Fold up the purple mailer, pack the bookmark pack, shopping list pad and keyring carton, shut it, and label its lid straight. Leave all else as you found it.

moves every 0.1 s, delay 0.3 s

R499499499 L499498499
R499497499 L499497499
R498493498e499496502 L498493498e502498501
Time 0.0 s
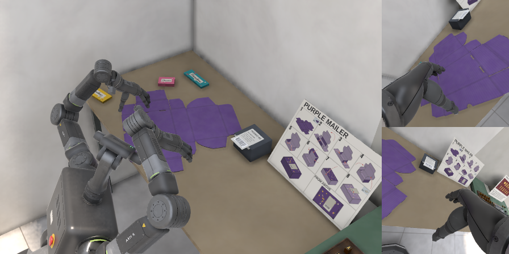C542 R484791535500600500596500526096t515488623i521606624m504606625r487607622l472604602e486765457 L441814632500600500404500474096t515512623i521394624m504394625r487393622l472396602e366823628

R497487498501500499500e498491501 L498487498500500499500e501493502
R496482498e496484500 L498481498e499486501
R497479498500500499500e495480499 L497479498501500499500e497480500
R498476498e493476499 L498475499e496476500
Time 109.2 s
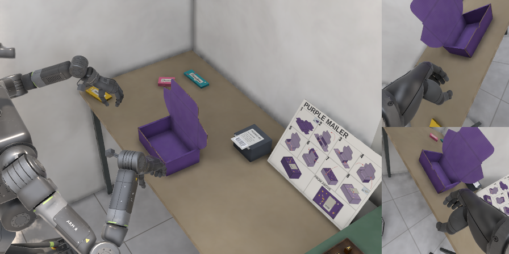C542 R463817534500600499546501589052t515513624i521580625m504580625r488581621l472582609e436802444 L413818645503600506400503492026t515474624i521433625m504433626r488432622l473431609e314794642

hold
L499499501
hold
hold
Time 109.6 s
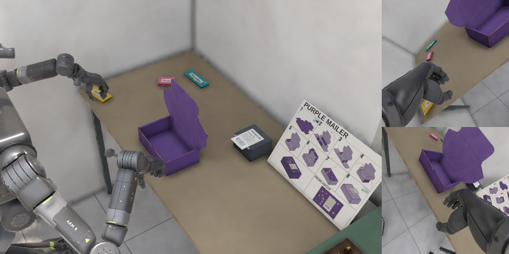C542 R463816534500600499546501589052t515513624i521580625m504580625r488581621l472582609e437802444 L400816652501600501410501457026t515474624i521433625m504433626r488432622l473431609e301789642

hold
hold
R501500500 L499499499
L499499498
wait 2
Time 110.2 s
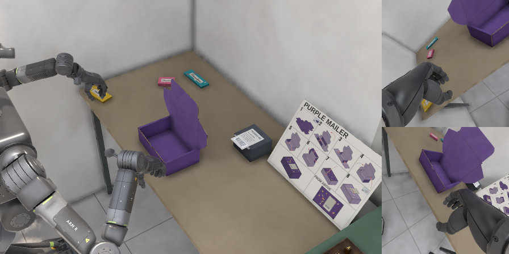C542 R463816534500600499546501589052t515513624i521580625m504580625r488581621l472582609e437802444 L398816653500600500411500454026t515474624i521433625m504433626r488432622l473431609e301789642

Le502504498
Le505514493
Le510526487
Le515533482
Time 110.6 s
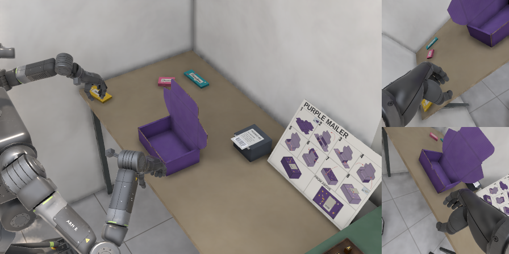C542 R463817534500600499546501589052t515513624i521580625m504580625r488581621l472582609e437802444 L398816652500600500411500454026t515474624i521433625m504433626r488432622l473431609e300789642

Le518534480
Le520533478
Le523531477
Le525529476
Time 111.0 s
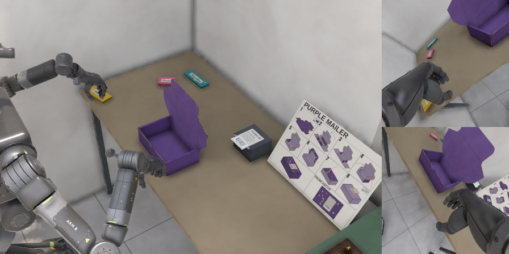C542 R463817534500600499546501589052t515513624i521580625m504580625r488581621l472582609e437802444 L398816652500600500411500454026t515474624i521433625m504433626r488432622l473431609e304797638

Le526526475
Le519517483
hold
hold
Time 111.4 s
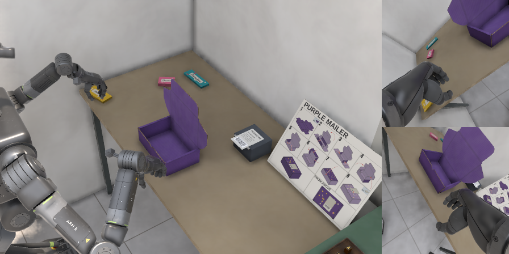C542 R463817534500600499546501589052t515513624i521580625m504580625r488581621l472582609e437802444 L398816652500600500411500454026t515474624i521433625m504433626r488432622l473431609e312810628

hold
L500499500
hold
B502500499
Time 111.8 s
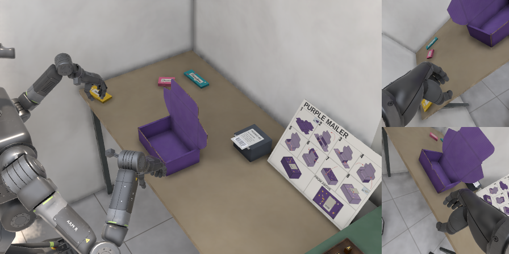C542 R463817534500600499546501589052t515513624i521580625m504580625r488581621l472582609e437802444 L398816652500600500411500454026t515474624i521433625m504433626r488432622l473431609e317815624

B510502496
B521504491
B533506485
B544507481
B553509477
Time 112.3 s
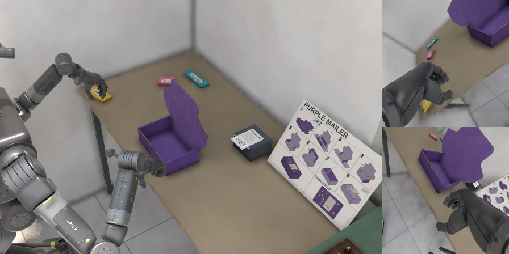C542 R464816534500600499547500588052t515513624i521580625m504580625r488581621l472582609e437802445 L399816653500600501411501454026t515474624i521433625m504433626r488432622l473431609e319815625

R502500501 B557510475
B561510473
B562510473
B561510473
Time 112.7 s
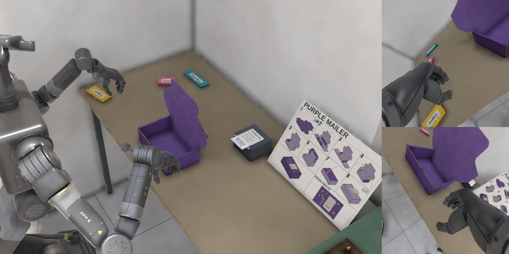C542 R479817540500600499551501586052t515513624i521580625m504580625r488581621l472582609e447802452 L421816662500600500409500459026t515474624i521433625m504433626r488432622l473431609e338815639

B559509474
B552508477
B544508481
B534506486
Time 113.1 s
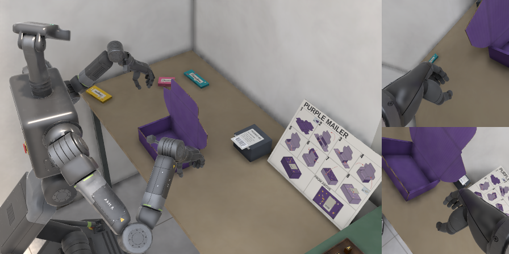C542 R497816546500600499557501582052t515513624i521580625m504580625r488581621l472582609e461802462 L448816673500600500406500466026t515474624i521433625m504433626r488432622l473431609e368815657

B524504490
B511502495
hold
hold
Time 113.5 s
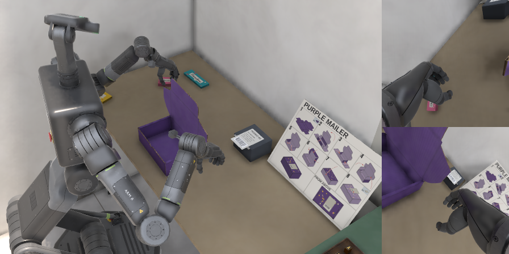C542 R517817551499600499563501578052t515513624i521580625m504580625r488581621l472582609e472802468 L477816681500600500404500473026t515474624i521433625m504433626r488432622l473431609e391815669

hold
hold
hold
hold
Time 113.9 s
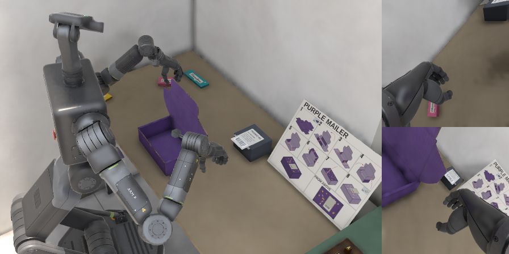C542 R518816551500600499564501577052t515513624i521580625m504580625r488581621l472582609e474802469 L479816681500600500404500473026t515474624i521433625m504433626r488432622l473431609e394815671

hold
hold
L513508522498495499500t500504500i500495500m500495499r500495500l500495500
L527517544497490499500t500510500i500490500m500489499r500490500l500490500
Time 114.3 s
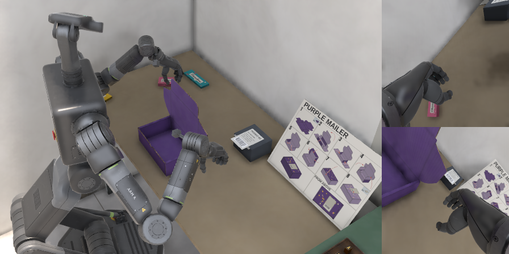C542 R519817551500600499564501577052t515513624i521580625m504580625r488581621l472582609e474802469 L480816681500600500404500473026t515474624i521433625m504433626r488432622l473431609e395815671

L534522556496487498500t500515501i500485501m500485500r500487500l500488500
L534521557497487498500t500517500i500483500m500483500r500486500l500486500
L533521556497487497500t500514500i500486500m500486500r500486500l500488500
L534521556497487497500t500509500
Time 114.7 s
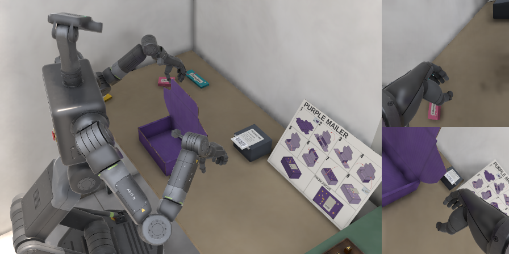C542 R518816551500600499564501577052t515513624i521580625m504580625r488581621l472582609e474802469 L484819689501600498406500467035t515478624i521428625m504428625r488427622l473425609e398814671

L534521556497487497500
L531519552497488498500l500497499
L520512534499492498500
L508504513
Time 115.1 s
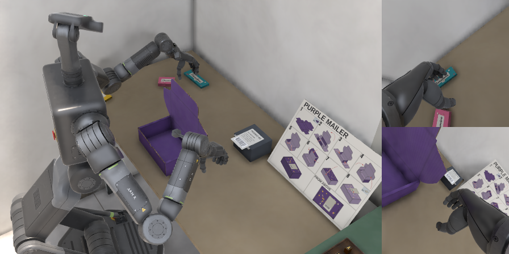C542 R519817552500600499564501577052t515513624i521580625m504580625r488581621l472582609e474802469 L498829712504600492413500451072t515496624i521410625m504410625r488410622l473409609e410809673

hold
hold
hold
hold
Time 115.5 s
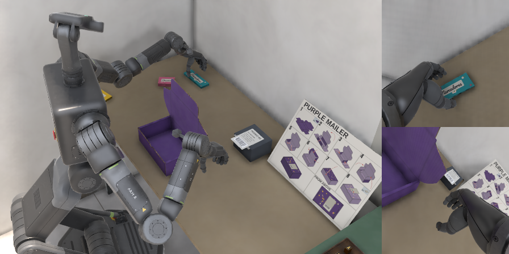C542 R519817552500600499564501577052t515513624i521580625m504580625r488581621l472582609e474802469 L507834726507599489419499442074t515498625i521409625m504409625r488409622l473407608e421802675

L499511501t500498500i500502500m500503500r500502500l500502501
L499522501t500496500i500505500m500505500r500504500l500504501
L499526500t500496500r500504500l500504501
L499520500i500501500m500501500
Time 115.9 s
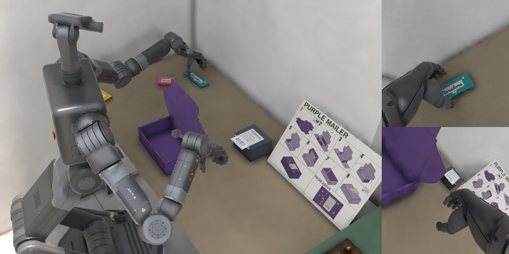C542 R519817551500600499564501577052t515513624i521580625m504580625r488581621l472582609e474802469 L507834726507599490419500442074t515498625i521409625m504409625r488409622l473406608e420802675

L499511499t500486500i500506500m500504500
L499503499500499500500t500498500i500501500m500501500
Lt500502500i500499500
Lt500500499i500502500m500503500r500502500l500504500
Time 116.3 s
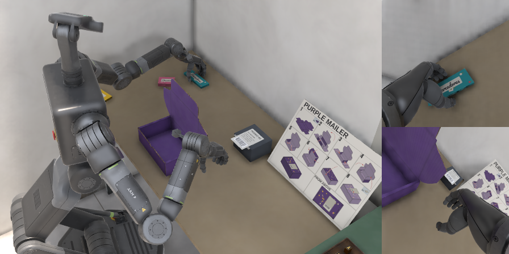C542 R519817552500600499564501577052t515513624i521580625m504580625r488581621l472582609e474802469 L507842727507599490419500442066t515494625i521413625m504413625r488412622l473411609e420804673

Lt500494500i500508500m500509500r500508500l500510500
Lt500499500i500501500m500501500l500506500
Lt500489499i500505499m500503499r500507500l500505500
Lt502473495i499514498m500507499r500505500l500503500
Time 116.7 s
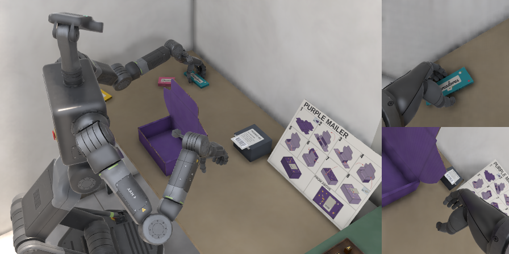C542 R519817552500600499564501577052t515513624i521580625m504580625r488581621l472582609e474802469 L507844727507599490419500441061t515491625i521415626m504415625r488413622l473412609e420804673

Lt504459487i499523496m501513498
Lt504460486i499523496m501512498r500507499l500502500
Lt503462487i500524495m500514497l500503500
Lt502467489i500522495m500513497l500504500
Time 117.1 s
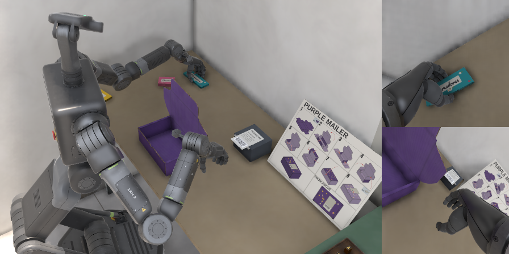C542 R519817552500600499564501577052t515513624i521580625m504580625r488581621l472582609e474802469 L507844727507599490419500441046t515482624i521421625m504421625r488421622l473421609e420804673

Lt500473492i500518497m500510498r500506499
Lt499479495i500513498m501507499r500504499
Lt499485497i500510499m501505499r500503499
Lt498489498i500508499m500504499
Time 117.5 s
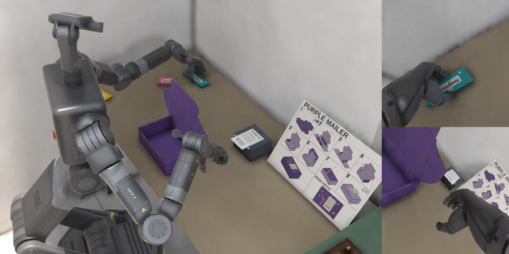C542 R519817552500600499564501577052t515513624i521580625m504580625r488581621l472582609e474802469 L507844727507599490419500441044t516481624i521422625m504422625r487423622l473425609e420804673

Lt498491498i500506499r501502500
Lt498491499m500503500
Lt499486498i500507499m500504500
Lt500479496i500510499m500505499r500503499
Lt501477495i500511499m500506499
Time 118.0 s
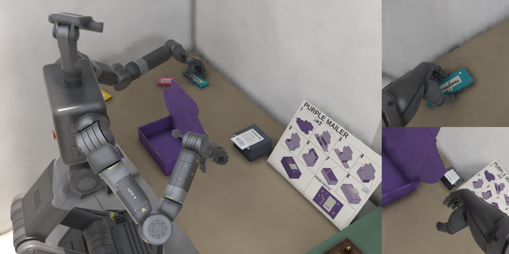C542 R519817552500600499564501577052t515513624i521580625m504580625r488581621l472582609e474802469 L507844727507599490419500441046t515483624i521423625m504422625r487423622l473426609e420804673

Ll500501500
L499498500t500479496
L497487495500501500500t500481497r500502500
L492467486500503500500t500482497i500510499
L485457472500506500500t500483497i500509499
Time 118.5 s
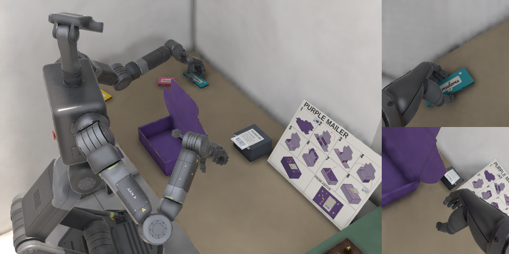C542 R519817552500600499564501577052t515513624i521580625m504580625r488581621l472582609e474802469 L507844727507599490419500441045t515482624i521423625m504422625r488422622l473426609e420804673

L476464457500509500500t500484497m500505499
L471474446500511500500t500486498i499508499
L469478442499511501500
L469478443499512501500t500487498i500507499
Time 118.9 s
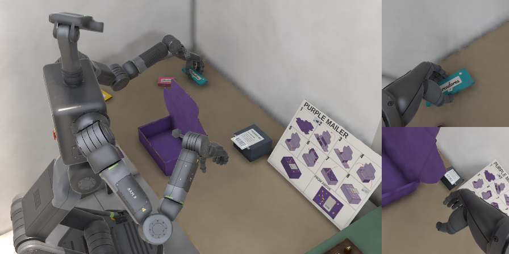C542 R519817552500600499564501577052t515513624i521580625m504580625r488581621l472582609e474802469 L504834721507599490417500444045t515483624i521423626m504422625r488422622l473427609e416806673

L469479443499512501500
L469479443499512500500
L469478442499512500500
L475483454499509501500e489507493
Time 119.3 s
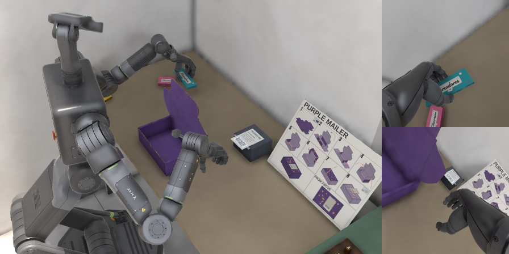C542 R519817551500600499564501577052t515513624i521580625m504580625r488581621l472582609e474802469 L492824699506599490410501457046t515483625i521423626m503423625r488422622l473427609e403813671

L487491476499505501500
hold
hold
hold
